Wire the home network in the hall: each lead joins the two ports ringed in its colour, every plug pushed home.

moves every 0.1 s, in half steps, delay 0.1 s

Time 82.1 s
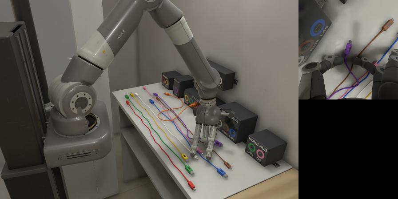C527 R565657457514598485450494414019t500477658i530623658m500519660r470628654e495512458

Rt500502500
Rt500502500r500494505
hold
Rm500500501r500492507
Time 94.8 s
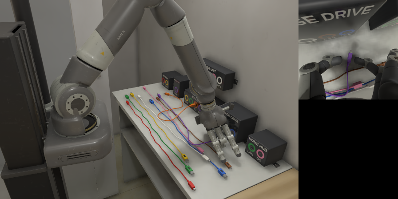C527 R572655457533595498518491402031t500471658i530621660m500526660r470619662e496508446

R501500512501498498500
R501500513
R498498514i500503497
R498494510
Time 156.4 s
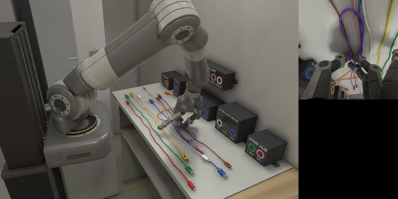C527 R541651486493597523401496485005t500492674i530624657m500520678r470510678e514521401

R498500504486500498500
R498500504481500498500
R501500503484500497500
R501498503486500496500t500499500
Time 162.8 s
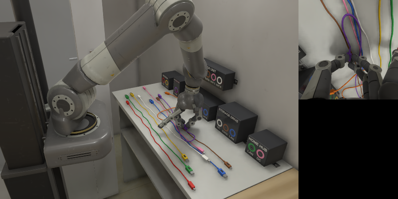C527 R543651483496600505400496495006t500491674i530624657m500520678r470510678e512516414

hold
hold
hold
R502500501496500500500r500499499
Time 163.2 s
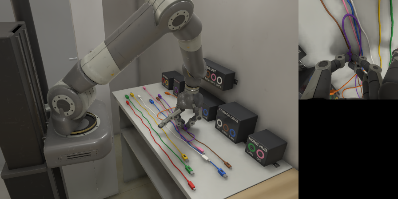C527 R542651483496600505400496495006t500491674i530624657m500520678r470511679e512516414

R502500501489500500500r500498498
R500498504483500499500r500498498
R499498508478500499500
R499498508476498500500r500501500
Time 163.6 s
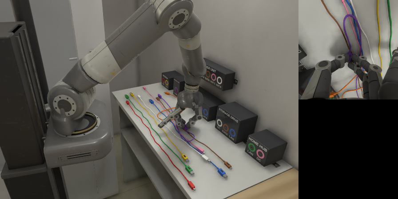C527 R543651483497600496400496496006t500491674i530624657m500520678r470509677e512516422

R499498506477498498500r500501501
R500498504484500497500t500501500r500501501
R499498502494500499500r500501501
hold
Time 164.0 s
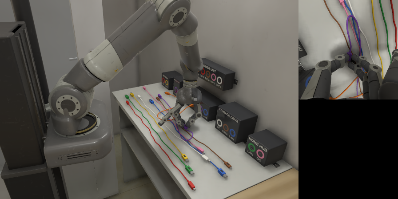C527 R543651485497598482400497495006t500491674i530624657m500520678r470510678e512518430

hold
hold
R499502497509504500500
R499502493520506500500e503496451
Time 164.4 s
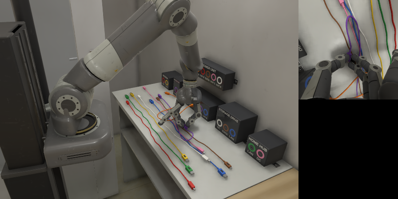C527 R543651485497598483400496496005t500492674i530624657m500520678r470511678e512517428

R498502490523508502500
R500504491523508502500
R498504495521504496500
R495504496518502495500t500499500
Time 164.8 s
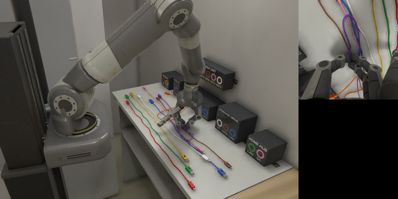C527 R542651483497600499400497501005t500492674i530624657m500520678r470511678e512516417

R495504498518500495500
R496504498517500497500t500498500
R499504497510500498500t500497501
Rt500496501
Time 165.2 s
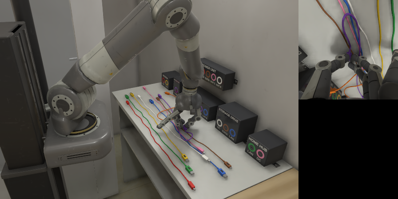C527 R542652483501599512400500501005t500492673i530624657m500520678r470511678e510514411

Rt500496502
Rt500496503
Rt500496504
hold
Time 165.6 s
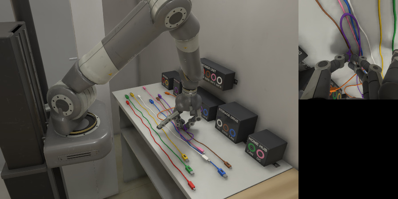C527 R542652483501599512400501501007t500490674i530624657m500520678r470511678e510514411

Rt500498503
R500504500502502501500t500498502
R498506499504510500500t500499500
R497506501506518501500t500498499
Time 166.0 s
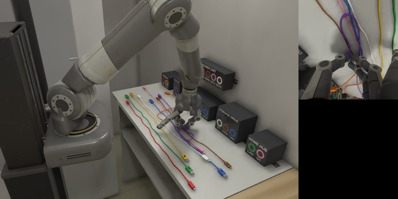C527 R542651483501599513400501503006t500491676i530624657m500520678r470511678e509514410

R497506501506522501500t500498498
R497504501504520500500t500497498
R498504499502512501500
R500502500
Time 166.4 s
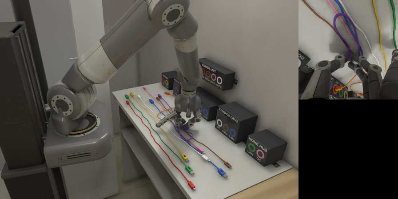C527 R541652483504598517401501517007t500490673i530624657m500520678r470511678e508512410

Rt500499502
Rt500501503
Rt500505503
Rt500506502
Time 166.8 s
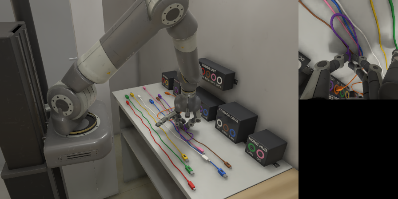C527 R541652483504598517402500518006t500491674i530624657m500520678r470511678e508512410

R498504499500500500500t500504502
Rt500500501
Rt500496501
Rt500491499
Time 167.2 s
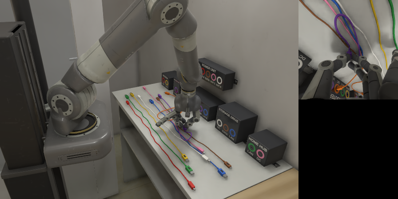C527 R541651483504598517402501518001t500496675i530624657m500520678r470511678e507512410

Rt500487499
Rt500488498
Rt500488499
Rt500494501
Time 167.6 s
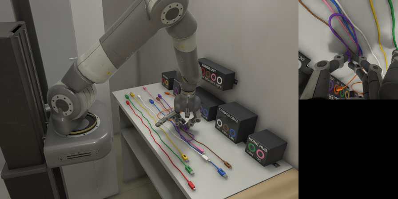C527 R541652483504598517402501518012t500485673i530624657m500520678r470511678e508512410

Rt500502503
Rt500508502
Rt500513500
Rt500517499
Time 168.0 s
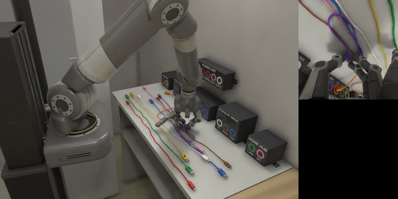C527 R541652483504598517402501518011t500486675i530624657m500520678r470511678e508512410

Rt500517497
Rt500516496
Rt500506497
Rt500496499m500497499
